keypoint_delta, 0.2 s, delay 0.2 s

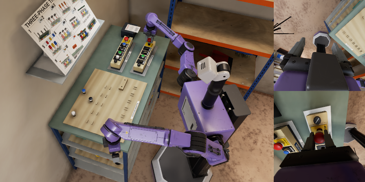R 132 1283 1432, 0 100 0, 94 0 -34, 32. L -76 1077 443, 0 100 0, -18 0 98, 94. Base. Camera 1397, 2 81 59, 100 -3 0

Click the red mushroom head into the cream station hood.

R500527500510500497490500504 B500500500
